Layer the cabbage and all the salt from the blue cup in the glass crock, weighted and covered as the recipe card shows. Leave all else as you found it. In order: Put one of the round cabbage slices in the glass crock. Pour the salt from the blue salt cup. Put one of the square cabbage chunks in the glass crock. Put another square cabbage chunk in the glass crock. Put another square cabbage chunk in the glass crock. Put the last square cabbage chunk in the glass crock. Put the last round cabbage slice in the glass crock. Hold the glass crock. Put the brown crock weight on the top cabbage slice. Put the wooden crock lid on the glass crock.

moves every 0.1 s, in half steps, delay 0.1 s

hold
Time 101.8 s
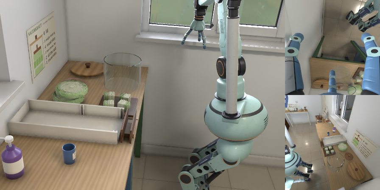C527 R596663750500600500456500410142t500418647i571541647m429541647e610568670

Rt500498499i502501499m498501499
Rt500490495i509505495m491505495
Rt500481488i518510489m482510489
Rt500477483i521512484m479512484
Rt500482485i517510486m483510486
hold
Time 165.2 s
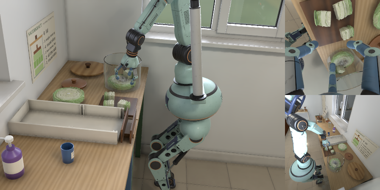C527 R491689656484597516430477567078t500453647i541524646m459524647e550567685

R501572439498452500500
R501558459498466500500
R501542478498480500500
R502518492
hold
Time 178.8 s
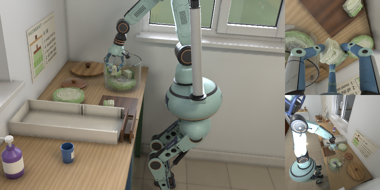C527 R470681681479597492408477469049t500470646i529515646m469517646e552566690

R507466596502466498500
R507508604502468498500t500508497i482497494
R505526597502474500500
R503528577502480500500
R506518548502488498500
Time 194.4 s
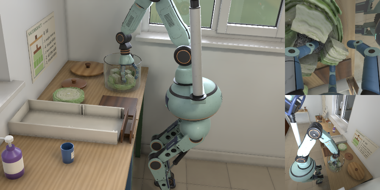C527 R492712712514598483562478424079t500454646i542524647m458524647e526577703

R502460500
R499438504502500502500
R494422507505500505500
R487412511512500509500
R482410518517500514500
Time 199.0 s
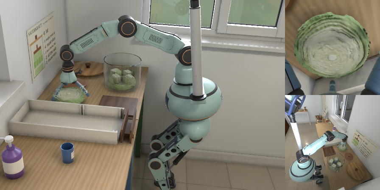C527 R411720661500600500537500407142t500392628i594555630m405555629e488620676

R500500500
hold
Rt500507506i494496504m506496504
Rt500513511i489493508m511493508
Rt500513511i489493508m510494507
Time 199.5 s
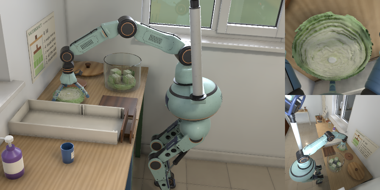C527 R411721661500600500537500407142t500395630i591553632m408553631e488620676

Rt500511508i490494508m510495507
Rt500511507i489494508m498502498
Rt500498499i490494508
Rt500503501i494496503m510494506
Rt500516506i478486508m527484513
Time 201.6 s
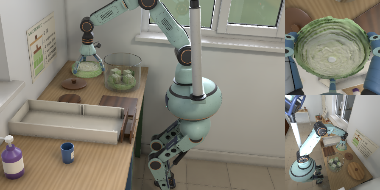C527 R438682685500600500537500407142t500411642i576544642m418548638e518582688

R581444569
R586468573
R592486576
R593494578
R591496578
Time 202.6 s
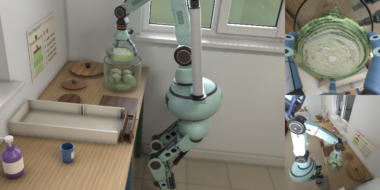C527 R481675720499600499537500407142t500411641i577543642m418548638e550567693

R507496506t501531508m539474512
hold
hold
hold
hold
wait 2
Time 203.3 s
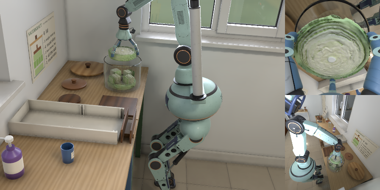C527 R483675722500600500537500407142t500411642i576544642m418548637e551566693

hold
hold
hold
Rt501531508i460476508m538474512
R500504500
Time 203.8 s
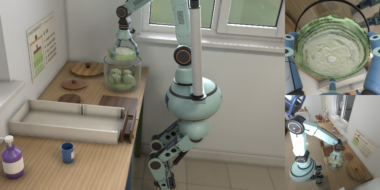C527 R483675722500600500537500407142t500411642i576544642m418548637e551566693

R500524500
R500546500
R500562500
R500568500
R500568500
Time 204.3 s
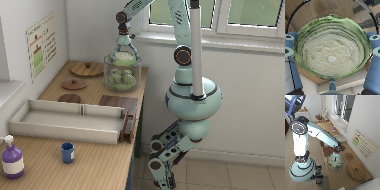C527 R482687722500600500537500407142t500411641i576543642m417547637e543569696

R500560500
R502548500
R500534500
R500528500t501531508i461475508m537474512
R500520498
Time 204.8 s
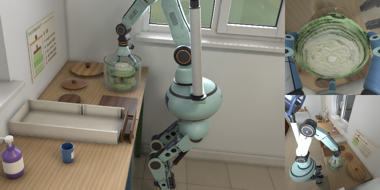C527 R482701722500600500537500407142t500411641i576543642m417547637e535572699

R502508498
hold
hold
R500502500
hold
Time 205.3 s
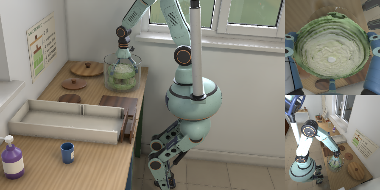C527 R483704722500600500537500407142t500411641i576543642m417547637e533573700

R500506500t501525507i469480508m530480511
Rt500509504i489493505m511493506
Rt500499500i501500500m499500500
Rt500497498i502502498m498501498
Rt500497497i504502497m496502498
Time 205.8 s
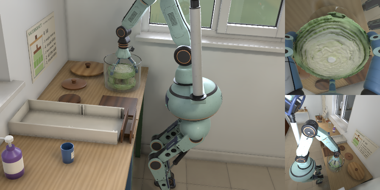C527 R482704722500600500537500407142t500407640i578544641m415548636e533573700

Rt500489491i510506493m491505494
Rt500489491i511507492m491506493
Rt500493495i506505495m495504496
R500498500t500499499
R500478500i499500500m500501499
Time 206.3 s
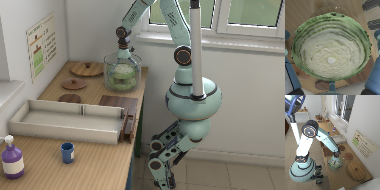C527 R483705722500600500537500407142t500399632i588550634m410551633e533574700

R500452498t500502502i495497504m505498503
R500428498t500506504i490494507m510495507
R500414500t500508505i489493508m512494508
R500414500t500497499i505503497m498501498
R502428500t500494497i509505494
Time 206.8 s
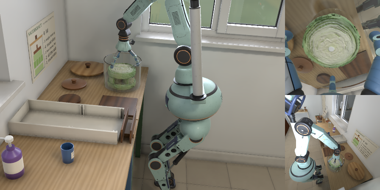C527 R482687722500600500537500407142t500405637i578545641m419547640e546568695

R500456500
hold
Ri502501498
R500500502
hold
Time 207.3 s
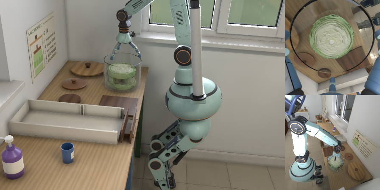C527 R483680722500600500537500407142t500398633i588551634m412551634e549567694

R500500500
hold
hold
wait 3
R474494496t500511509i490495508m509495508
R444488494t500513509i489494508m510494508
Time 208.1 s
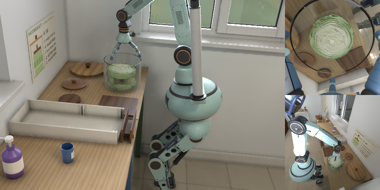C527 R481679722500600500537500407142t500400635i587550635m413550635e548567694

R416486491t500513509i490495508m509495507
R396486489t500512507i489494508m513493508
R384490486t500509505i490494506m511494506
R378494487t500508503i489493504m511494504
R376500487t500507501i489493502m509495502
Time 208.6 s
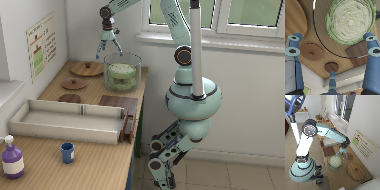C527 R452676719501600500537500407142t500419647i570541646m430540646e528576698

R378508487t500505500i489493500m511493500
R382524488t500504500i490494500m510494500
R388544489t500507500i490495500m509494500
R406568491t500509500i490494500m510494500
R420590492t500509500i490494500m510494500
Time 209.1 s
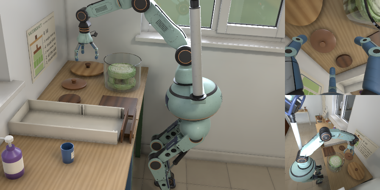C527 R421685715501600500537499407114t500430647i554531647m445531647e503596700

R436598494t500509500i490494500m510495500
R452590495t500508500i490494500m510494500
R468576497t500509500i490494500m510494500
R484552498t500509500i490494500m510494500
R494528501t500510500i490494500m510494500
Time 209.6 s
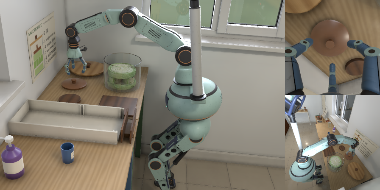C527 R409707714501600500537500407082t500443647i539522647m460523647e490615701

Rt500510500i495498500m505498500
Rt500509500i495498500m505498500
Rt500511500i497498500m504498500
Rt500512500
Rt500509498i488493497m512493497
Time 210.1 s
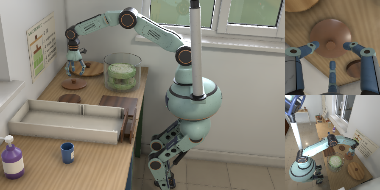C527 R409708714500600500537500407060t500460647i532518647m468519647e490615701

R498502500t500504500i499500500m501499500
R498514502t500501500
R495530503i505503501
R495542503
R498548502
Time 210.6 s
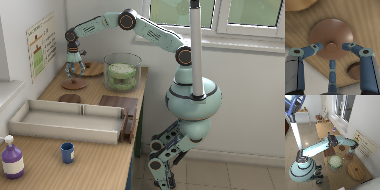C527 R408714715500600500537500407055t500464647i530518647m470517647e488619702

R500544502
R500542500
R500526500
hold
R500500500
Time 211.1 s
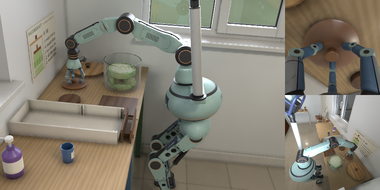C527 R408723715500600500537500407055t500464647i531518647m470518647e486623702

hold
hold
hold
hold
hold
Rt500506500i495497500m506497500
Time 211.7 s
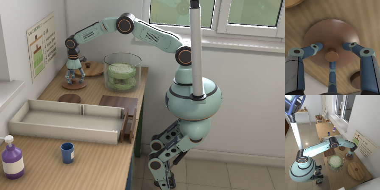C527 R408723715500600500537500407055t500464647i531518647m470518647e486623702

Rt500512500i490494500m511494500
Rt500512500i490494500m511494500
Rt500513500i489494500m511493500
Rt500512500i489494500m510494500
Rt500506500i495497500m505497500
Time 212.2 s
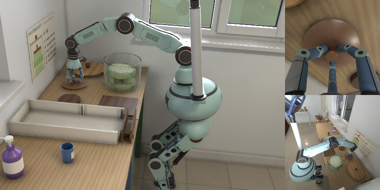C527 R408723715500600500537500407025t500481647i518511647m482511648e486623702

Rt500501500i495497500m500500499
Rt500507497i494496497m509494495
Rt500515493i485491491m520488489
Rt500519490i481489487m525485485
R502496500t500516492i484491490m522487488
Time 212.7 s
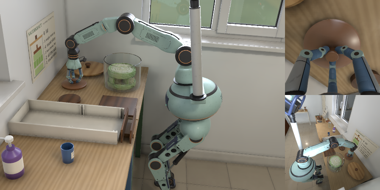C527 R408723715500600500537500407019t500483647i513508646m483510647e486623702

R504474501t500514493i486492491m520488489
R508444502t500516492i483490489m523486486
R522412503t500518490i480489487m525484484
R538390502t500520489i478488485m527483482
R551380503
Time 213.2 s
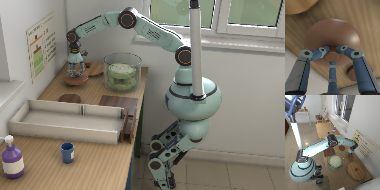C527 R413706715500600500537500407018t500484646i513508646m483510647e493610701

R554380504498500500500
R556380504
R560382505
R576394507498500498500
R592416508
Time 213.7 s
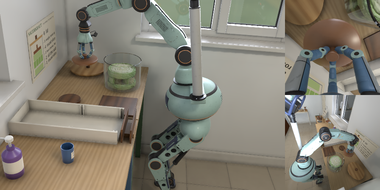C527 R430676717500600499537499407018t500484646i513508646m484510647e512587700

R608446510
R618472512
R624488512498500498500
R628496512i478489485m527482481
R621502511
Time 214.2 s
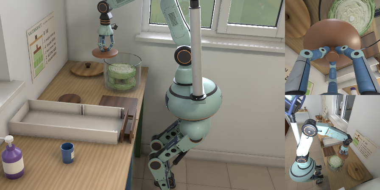C527 R459669720500600498536498407018t500484646i513507646m484510647e533573697

R608508510498498498500
R584512509
R558514505
R530508503
hold
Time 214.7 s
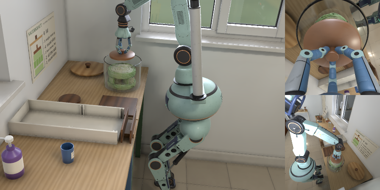C527 R483673722501600497537497407018t500484646i513508645m483510647e552566693

hold
Ri477490485
hold
hold
hold
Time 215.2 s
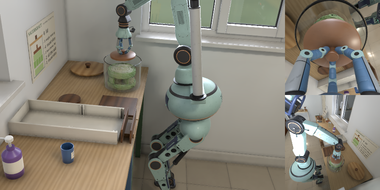C527 R482673722501600497537497407018t500484646i513508645m483510647e551566693

hold
hold
hold
hold
hold
hold
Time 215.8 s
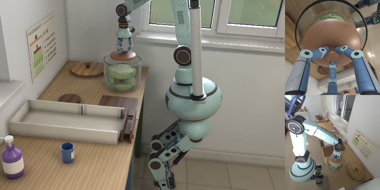C527 R482673722501600497537497407018t500484646i513508645m483510647e551566693

hold
hold
R500516502
R498538502
R498552502
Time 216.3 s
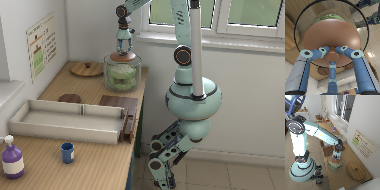C527 R482677722501600497537497407018t500484646i513508645m483510647e549567694

R500554502
R502548500i478490486
R500536498
R500526498
R502522500
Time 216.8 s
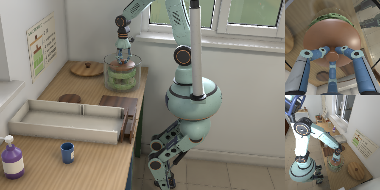C527 R482691722501600497537497407018t500484646i513508646m483510647e541570697

R500512500
R500500500
hold
hold
hold
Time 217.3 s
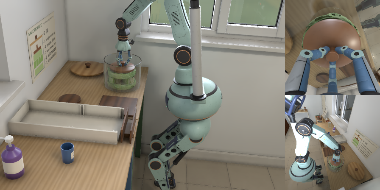C527 R482692722501600497537497407018t500484646i513508646m483510647e540570698

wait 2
R500498500
hold
Ri477491486m528482480
hold
R500502500t500517491i481492489m524484484
Rt500507497i491497496m511493495
Rt500499500i501500500m499500500
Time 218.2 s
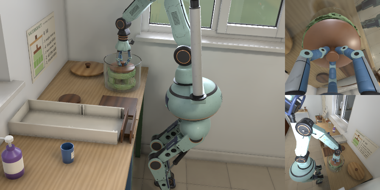C527 R482693722501600497537497407018t500484646i513508646m483510647e540570698

Rt500497500i502501500m498501500
Rt500495500i504502500m496502500
Rt500486500i513507500m489506499
Rt500482500i517510500m486508499
Rt500487500i514508500m490506499
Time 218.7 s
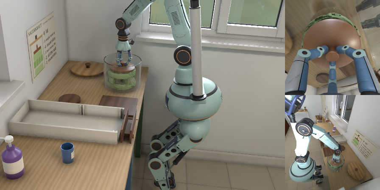C527 R482693722501600497537497407036t500473647i521512646m476514647e540570698

Ri507504501m495503500
Rm499500500
R500498500
R498480502
R492458506
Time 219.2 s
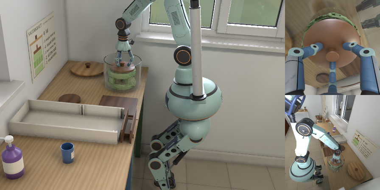C527 R482692722501600497537497407056t500464647i531518647m469518647e541570697

R472448524
R447450543
R425456559
R418460566502500500500
R412462571
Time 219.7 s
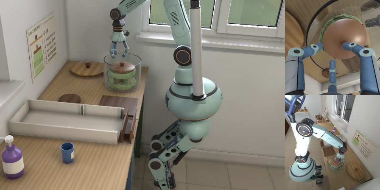C527 R469679733501600497537497407056t500464647i531518647m469518647e534573702

R415468569
R415494569
R417526568
R420552564503500503500
R428568558
